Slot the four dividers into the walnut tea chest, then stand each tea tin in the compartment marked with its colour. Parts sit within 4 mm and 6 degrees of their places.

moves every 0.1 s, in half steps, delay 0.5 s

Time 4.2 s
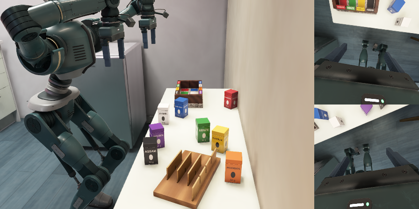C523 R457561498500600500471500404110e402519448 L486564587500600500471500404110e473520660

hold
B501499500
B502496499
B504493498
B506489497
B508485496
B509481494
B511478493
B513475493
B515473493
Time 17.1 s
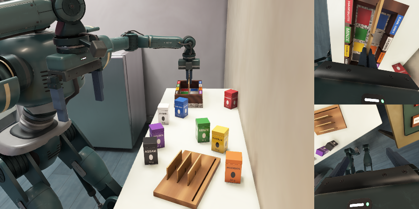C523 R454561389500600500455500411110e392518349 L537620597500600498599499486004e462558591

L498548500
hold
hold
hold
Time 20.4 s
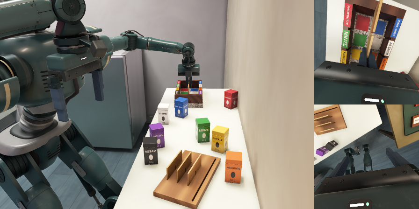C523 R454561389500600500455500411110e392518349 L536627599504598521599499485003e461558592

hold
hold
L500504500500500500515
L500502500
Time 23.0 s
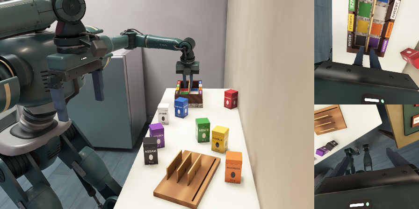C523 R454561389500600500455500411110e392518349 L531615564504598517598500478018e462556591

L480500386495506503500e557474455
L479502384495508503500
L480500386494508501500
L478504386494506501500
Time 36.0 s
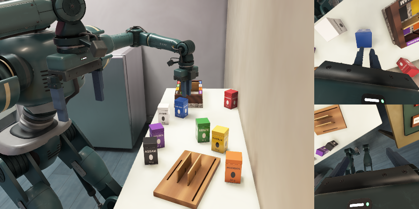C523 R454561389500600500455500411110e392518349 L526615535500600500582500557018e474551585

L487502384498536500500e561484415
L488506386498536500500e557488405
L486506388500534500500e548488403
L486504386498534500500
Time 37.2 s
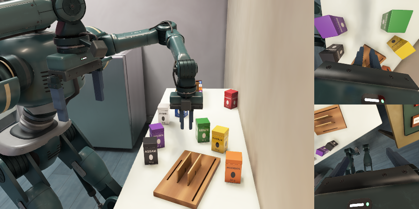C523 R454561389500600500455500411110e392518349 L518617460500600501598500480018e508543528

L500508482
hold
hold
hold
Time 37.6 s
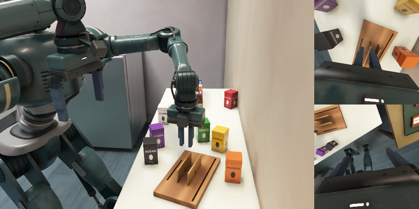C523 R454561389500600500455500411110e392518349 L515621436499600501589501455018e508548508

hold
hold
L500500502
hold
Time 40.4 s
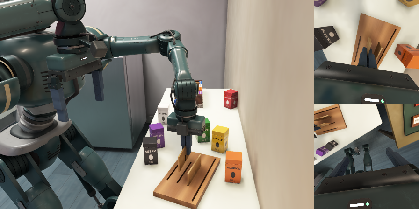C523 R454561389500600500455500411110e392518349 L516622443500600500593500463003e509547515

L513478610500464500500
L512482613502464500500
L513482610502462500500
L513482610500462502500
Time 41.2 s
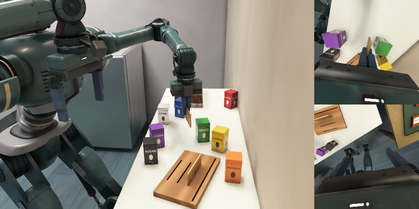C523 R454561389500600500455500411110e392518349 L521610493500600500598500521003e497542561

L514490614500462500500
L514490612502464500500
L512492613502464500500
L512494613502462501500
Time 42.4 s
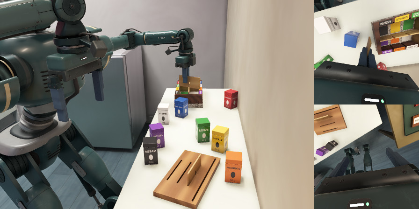C523 R454561389500600500455500411110e392518349 L528604564500600499552501586003e459558593

L509524568502478500500
L507524535501488498500
L503514514
hold
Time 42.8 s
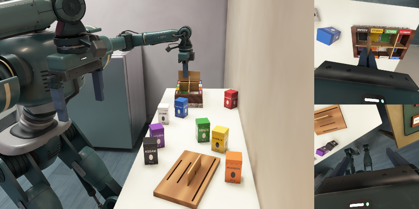C523 R454561389500600500455500411110e392518349 L531606588500600499525501597003e456559594

L502500500500500500500
hold
hold
hold
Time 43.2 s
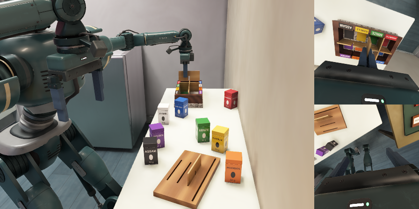C523 R454561389500600500455500411110e392518349 L531610598501600500514500599003e456558594

hold
L500500498
hold
hold
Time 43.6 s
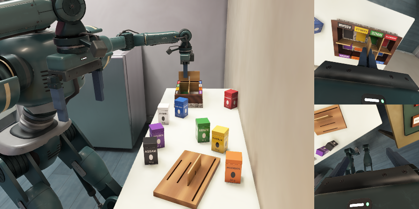C523 R454561389500600500455500411110e392518349 L532610598500600500514500599003e457558594

hold
L500510500
L500522500e502506500
L500530500e502506500
L500530500e500504500
L498526500
L498520500
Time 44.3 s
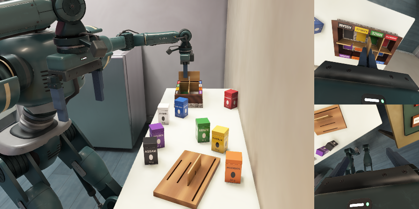C523 R454561389500600500455500411110e392518349 L532611598501600500514500599003e456558594

L498516500
L500514500
L500508500
L500504500
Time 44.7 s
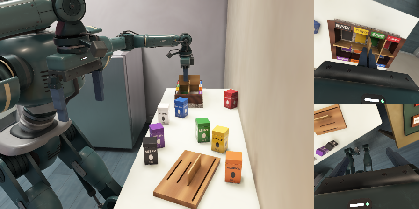C523 R454561389500600500455500411110e392518349 L532617598500600500514500599003e456559594

hold
hold
L500512500500500502500
L500524500
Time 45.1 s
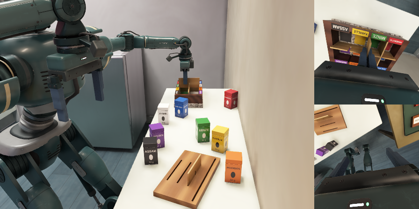C523 R454561389500600500455500411110e392518349 L531620598500600500514500599003e456559594

L500534500
L500538500
L500536502
L500530502
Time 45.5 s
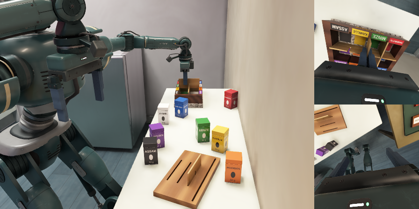C523 R454561389500600500455500411110e392518349 L531622598500600500514500599003e457559593

L500516500
hold
hold
L500502500500500500515
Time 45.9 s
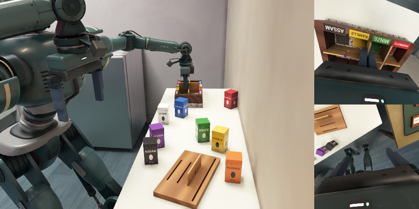C523 R454561389500600500455500411110e392518349 L532628598500600500514500599003e458558593

L500500500
hold
hold
hold
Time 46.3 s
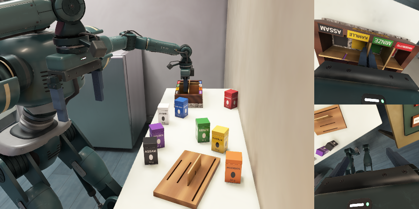C523 R454561389500600500455500411110e392518349 L532630598500600500514500599003e459558593

hold
hold
hold
L500482500
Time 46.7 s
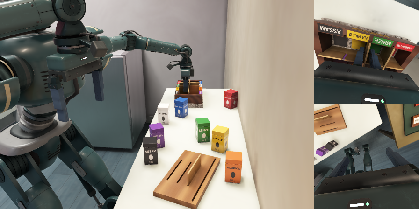C523 R454561389500600500455500411110e392518349 L532630598500600500514500599018e459558593

L500464498
L500452492500502500500e490510502
L499450480500506500500
L497460447500518500500
L495472415500528500500
L494480392500534500500
L494488386500538500500
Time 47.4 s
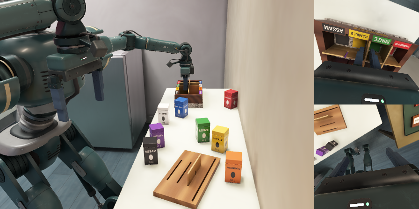C523 R454561389500600500455500411110e392518349 L532623597500600500515500599018e457559593

L493492382498538500500
L494494384499538502500
L493494382499538502500
L493496382498538500500
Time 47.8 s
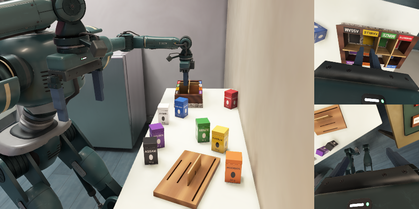C523 R454561389500600500455500411110e392518349 L531616581500600501533499594018e457559593

L493498382498538500500
L494500384500538500500
L493500382500538500500e563472455
L493500382498538500500e565468449
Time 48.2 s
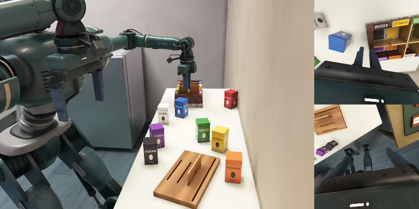C523 R454561389500600500455500411110e392518349 L529615555500600501559500581018e464555591

L494500384498538499500e565464440
L494502384498538500500e565470432
L494500384500538500500
L494502384500538500500
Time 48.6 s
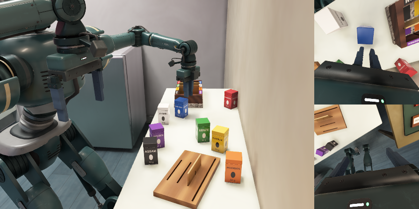C523 R454561389500600500455500411110e392518349 L528614530500600501580500561018e477550583

L493504382498536500500
L491506383498536500500
L491506383498538500500e543488399
L492504385498538500500
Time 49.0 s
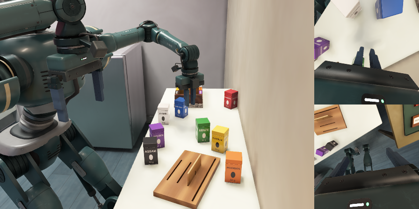C523 R454561389500600500455500411110e392518349 L527615507500600500592500539018e492543568

L494506384498538499500
L494508384500538498500
L494510384500538500500
L492510386498538500500
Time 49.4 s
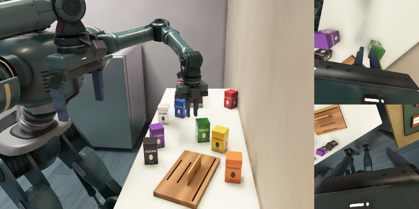C523 R454561389500600500455500411110e392518349 L525616479499600500600501508018e504541547

L493512388498536499500
L493516397500534498500
L495518423500526500500
L497516455498514500500
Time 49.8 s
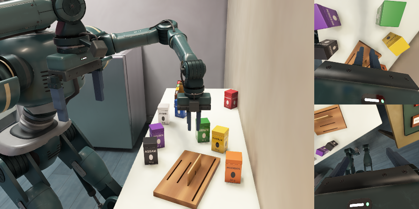C523 R454561389500600500455500411110e392518349 L524617453500600501598501479018e509542523

L502508483498506499500
L501504496
hold
hold
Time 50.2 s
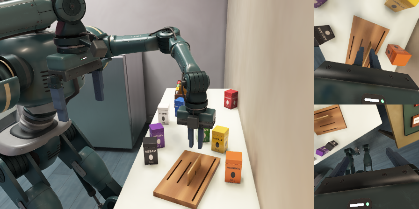C523 R454561389500600500455500411110e392518349 L523621432499600501589501455018e507547502

hold
hold
hold
L502500501
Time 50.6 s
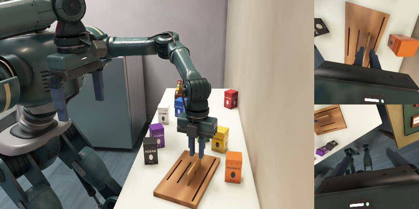C523 R454561389500600500455500411110e392518349 L523622429500600500588500453018e507548500

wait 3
L498512500
L498526500
L498538500
L500544500
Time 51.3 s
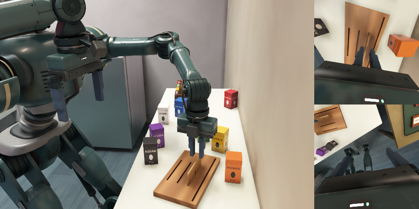C523 R454561389500600500455500411110e392518349 L523622429500600500588500453018e507548500

L500542500
L500530500500500500482e498508490
L500518500e498502492
L500506500
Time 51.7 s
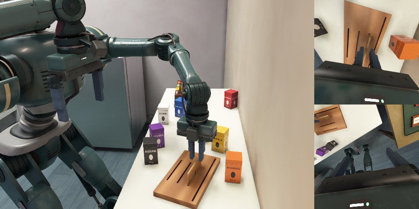C523 R454561389500600500455500411110e392518349 L523627430500600500588500453018e507551500

hold
hold
L500486502
L501468504
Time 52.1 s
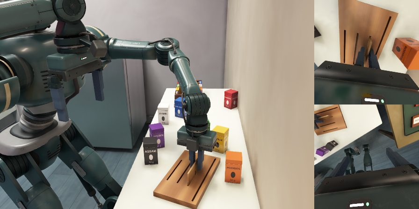C523 R454561389500600500455500411110e392518349 L523634429500600500588500453004e506554498

L501446520500492500500
L503436545500484500500
L506436573500474500500
L505448594500466502500
L506458606500462502500
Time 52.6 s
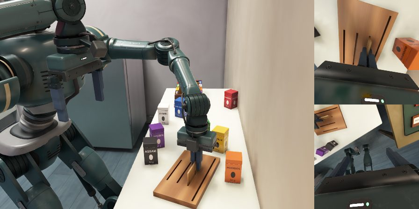C523 R454561389500600500455500411110e392518349 L523631430500600500588500453003e506552499

L507466610502462501500
L507472612502460500500
L508478614500460500500
L508480614500460502500e472488604
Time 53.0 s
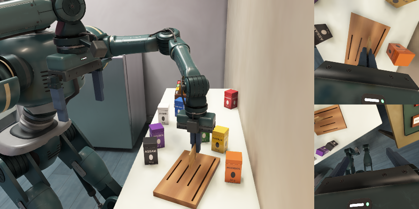C523 R454561389500600500455500411110e392518349 L524619442501600500594499467003e509543516

L508482614502460501500
L505484612502460500500
L506486614500460500500
L506488614500460500500
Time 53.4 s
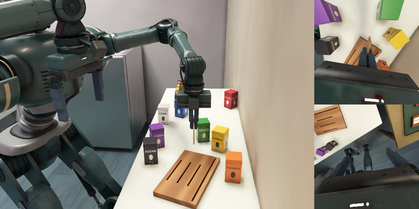C523 R454561389500600500455500411110e392518349 L525611469501600499600499499003e506539540

L508488614502460500500
L508490614502460501500
L508492615500460502500
L506494614500460500500
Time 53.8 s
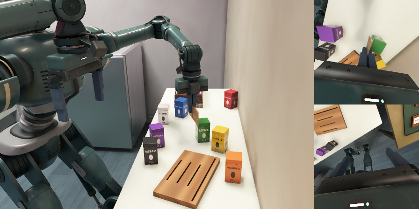C523 R454561389500600500455500411110e392518349 L526608490500600500597500526003e496540562

L506494614502460500500
L506496614502460500500
L506498614500460500500
L506500614500460500500e445532528
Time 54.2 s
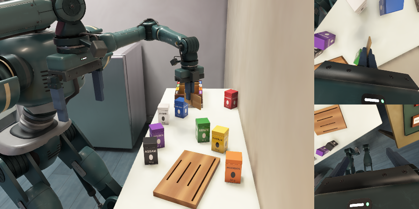C523 R454561389500600500455500411110e392518349 L527605518500600499582500557003e482546579

L506500614502460500500e450532523
L508502614502460500500e459530517
L507506612502460500500e464520513
L507514610500460500500e473516509
